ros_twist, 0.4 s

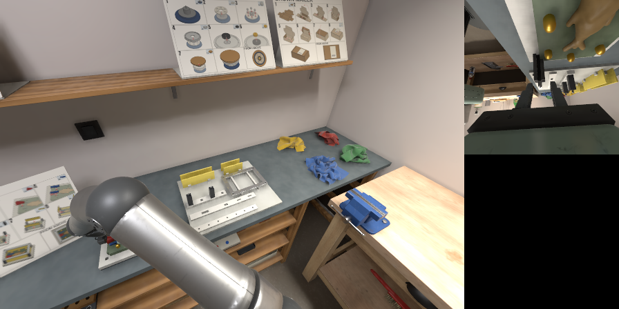R 490 223 961, 0 -77 -64, 100 0 0, 35. Base. Camera 12 114 1604, 73 -33 -60, -41 -91 0

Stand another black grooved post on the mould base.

twist: {linear: {x: 0.106, y: -0.147, z: 0.069}, angular: {x: 0.81, y: 0.01, z: 0.01}}
gripper: {position: 0.036}
cmd_vel: {linear: {x: 0.000, y: 0.000}, angular: {z: 0.000}}
